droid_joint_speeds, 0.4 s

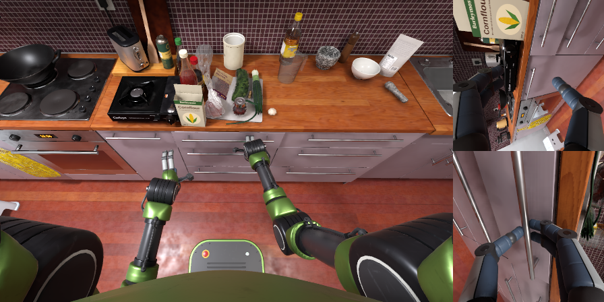R joints -14 9 74 -6 -66 17, 655 -116 817, 85 -2 -52, 52 -1 85, 6, tips 0 -15 145, 12 8 146, -12 8 146. L joints -9 -27 129 -9 -77 20, 459 224 960, 90 18 -40, -40 -8 -92, 79, tips 0 49 146, 12 -48 147, -12 -48 147. Torso joints 693. Base. Head 0 60. Camera 101 0 1682, 50 0 -87, 0 -100 0

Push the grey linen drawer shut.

[0.01, 0.04, -0.05, 0.00, 0.01, -0.01, 1.00, 0.000, 0.000, 0.000, 0.000, 0.000, 0.000, 0.000, 0.000, 0.000, 0.00, -0.01, 0.00, 0.00, 0.00, 0.00, 0.37, 0.000, 0.000, 0.000, 0.000, 0.000, 0.000, 0.000, 0.000, 0.000, 0.000, 0.000, 0.000, 0.000, 0.00, 0.00]
